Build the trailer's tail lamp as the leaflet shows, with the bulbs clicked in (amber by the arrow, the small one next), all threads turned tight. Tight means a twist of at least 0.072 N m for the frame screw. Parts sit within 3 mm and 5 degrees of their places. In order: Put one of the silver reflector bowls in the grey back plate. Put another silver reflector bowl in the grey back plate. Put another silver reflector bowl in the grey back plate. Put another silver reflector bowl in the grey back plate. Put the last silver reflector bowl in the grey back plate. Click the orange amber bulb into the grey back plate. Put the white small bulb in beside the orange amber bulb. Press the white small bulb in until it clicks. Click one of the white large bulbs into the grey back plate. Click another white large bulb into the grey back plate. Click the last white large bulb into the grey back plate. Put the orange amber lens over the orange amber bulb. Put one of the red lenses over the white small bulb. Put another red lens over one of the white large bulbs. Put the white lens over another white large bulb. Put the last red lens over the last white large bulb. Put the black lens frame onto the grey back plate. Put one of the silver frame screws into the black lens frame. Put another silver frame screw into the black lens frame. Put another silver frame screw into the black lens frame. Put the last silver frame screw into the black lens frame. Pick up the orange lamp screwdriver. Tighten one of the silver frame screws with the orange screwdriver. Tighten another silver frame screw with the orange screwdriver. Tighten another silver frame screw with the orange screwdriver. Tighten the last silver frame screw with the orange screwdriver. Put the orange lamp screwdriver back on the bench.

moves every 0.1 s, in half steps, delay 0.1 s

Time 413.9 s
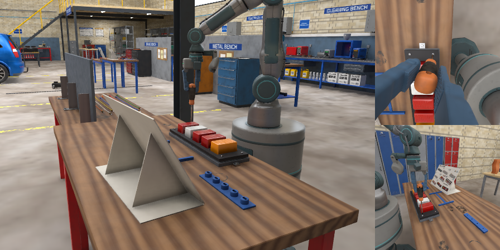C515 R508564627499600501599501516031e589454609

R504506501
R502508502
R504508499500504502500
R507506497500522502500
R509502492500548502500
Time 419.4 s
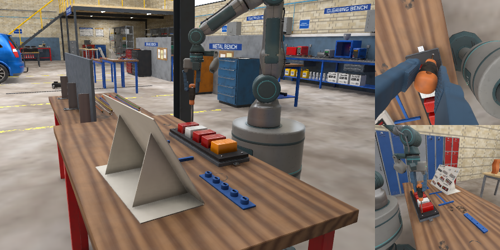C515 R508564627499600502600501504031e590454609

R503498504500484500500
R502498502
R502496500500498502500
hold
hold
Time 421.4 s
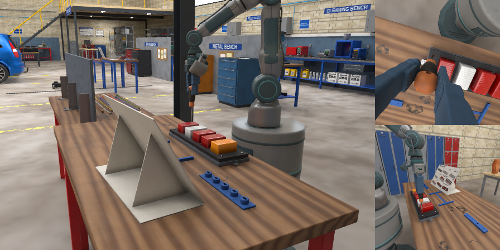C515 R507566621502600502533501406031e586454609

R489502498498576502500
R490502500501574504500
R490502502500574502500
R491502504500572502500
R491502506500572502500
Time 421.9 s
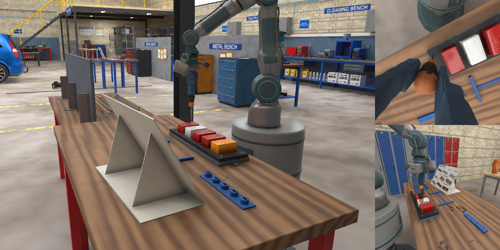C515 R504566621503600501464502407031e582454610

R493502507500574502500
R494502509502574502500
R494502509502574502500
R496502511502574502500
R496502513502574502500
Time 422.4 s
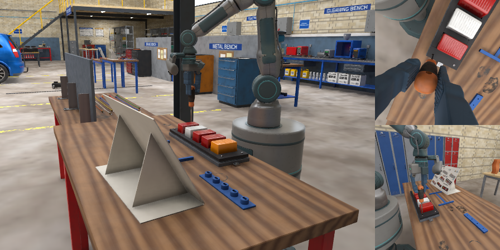C515 R501566622503600498415501447031e580454610

R498502513502574502500
R500502512502572500500
R502502510502558500500
R503502507502540500500
R503502506504528499500
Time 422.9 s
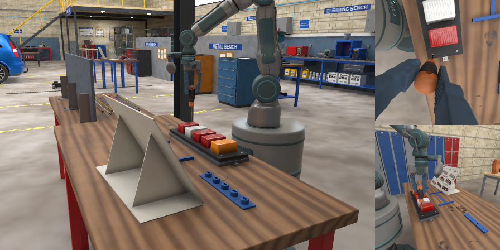C515 R500566624501600497400501504031e579454611

R502498500500498500500
hold
hold
hold
hold
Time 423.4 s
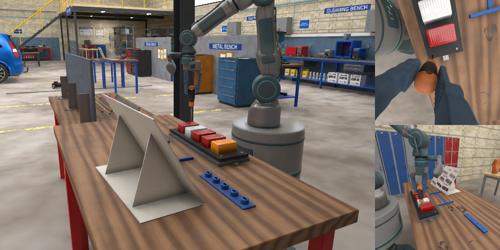C515 R500566625501600497400501508031e579454611

R504498499500510500500
R504500501500524500500
R505500503498530500500
R503500504498530500500
R502500502500522500500
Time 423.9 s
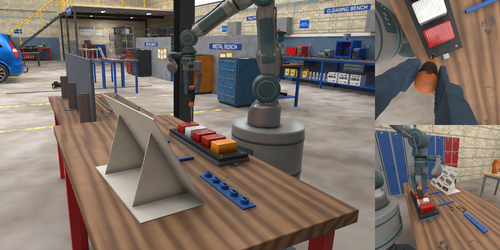C515 R500566625500600497403501524031e580454611

hold
hold
hold
R504500499498492500500
R504496497498482500500
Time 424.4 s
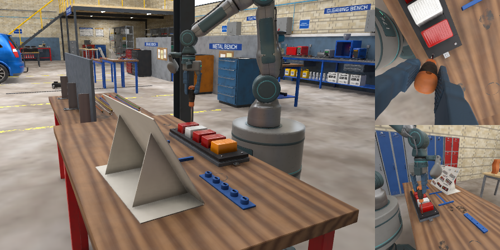C515 R500566625500600497404501528031e580454611

R504484497500470502500
R504468497500458502500
R502464500500432502500
R502470500500408502500
R498478498500394502500
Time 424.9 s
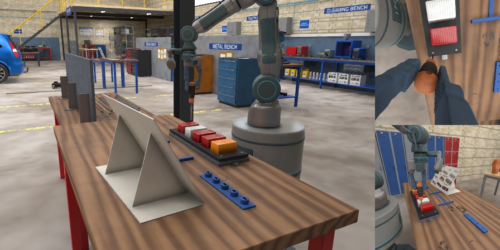C515 R500561625500600497402499478031e583454610

R495482495500392502500
R491488494500392502500
R489490494498392502500
R489492494498392502500
R489494494501392504500
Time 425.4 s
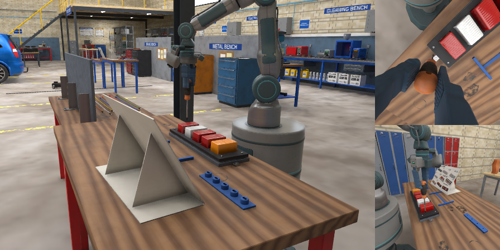C515 R497558624501600497452498412031e582454610

R489496494501392504500
R489496494501392504500
R489496494502392502500
R489496494503392504500
R489498494503392504500
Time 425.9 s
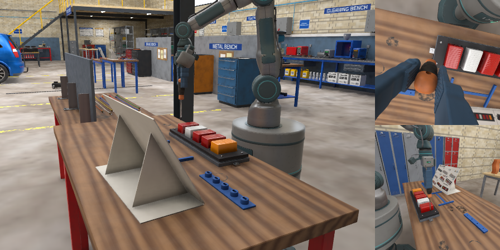C515 R494558623500600498544498410031e579454611

R489498494502392502500
R489498494502390502500
R489498494502390502500
R489498494502392502500
R488498492503392504500
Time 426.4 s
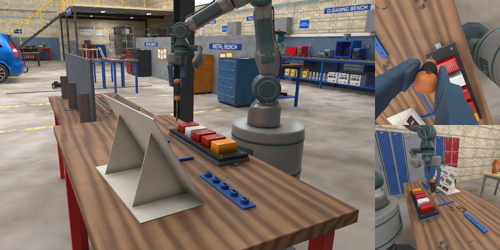C515 R490558621499600499600501494031e576455611

R488498492503392504500
R488500492502392502500
R489504494504392501500
R489510494502394502500
R495514495502412502500
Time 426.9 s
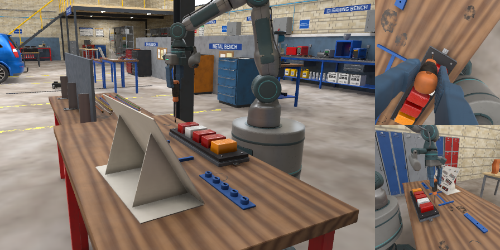C515 R486560619498600500563501577031e573455611

R500518498502436502500
R504512499500466502500
hold
R502496500500498502500
hold
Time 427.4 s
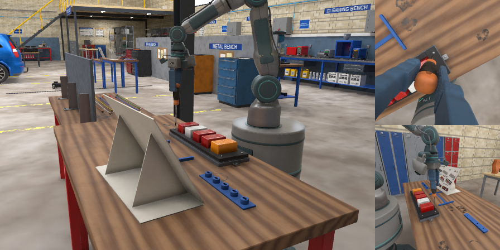C515 R486562619497600500538501593031e572455611

hold
R498504500
R492512502
R492514502
R498510500
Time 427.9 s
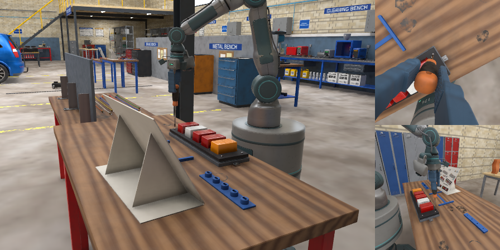C515 R484564620497600500538501593031e570455611

R504506499
R506506499500502500500
R508504498500522500500
R514506497500544500500
R516506497500558500500
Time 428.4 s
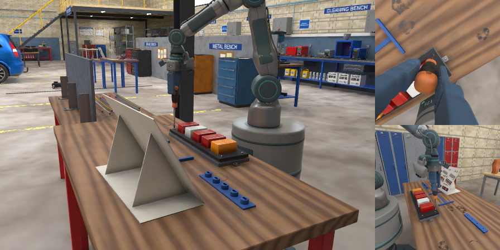C515 R485566620497600500546501589031e569456611

R514506497500560498500
R511506496500560498500
R511506496500558498500
R513506493500558498500
R511506494500558498500
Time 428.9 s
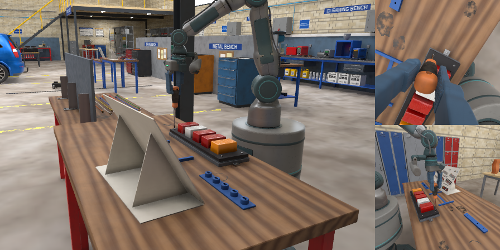C515 R487566618497600501586502551031e571455611

R511506492500560498500
R511506492500560498500
R511506492500560498500
R509506492498558498500
R507506493498558498500
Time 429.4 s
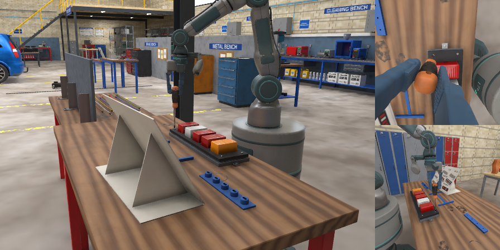C515 R488566617497600503600502507031e572455610

R506506491498558498500
R504502489500560498500
R504502489500560500500
R502502489498558500500
R502502491498558500500
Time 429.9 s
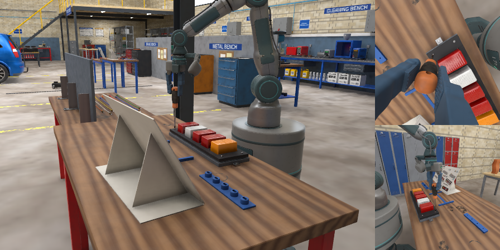C515 R488566614499600503588502453031e571455610

R500502490498558498500
R498502490498558498500
R496502491498558500500
R497502493498558500500
R497502493498558500500
